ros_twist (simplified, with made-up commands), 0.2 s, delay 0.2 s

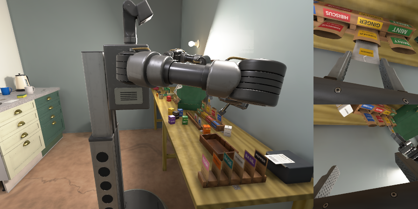R 580 -44 250, 43 81 -41, -78 56 28, 110. L 624 362 187, 25 4 -97, -3 100 3, 56. Base. Camera 116 -837 483, 7 96 -28, 100 -7 -1

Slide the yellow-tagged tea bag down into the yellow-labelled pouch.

right_twist: {linear: {x: 0.000, y: 0.000, z: 0.000}, angular: {x: 0.00, y: 0.00, z: 0.00}}
right_gripper: {position: 0.110}
left_twist: {linear: {x: 0.001, y: 0.001, z: -0.079}, angular: {x: 0.00, y: 0.00, z: 0.00}}
left_gripper: {position: 0.054}
cmd_vel: {linear: {x: 0.000, y: 0.000}, angular: {z: 0.00}}
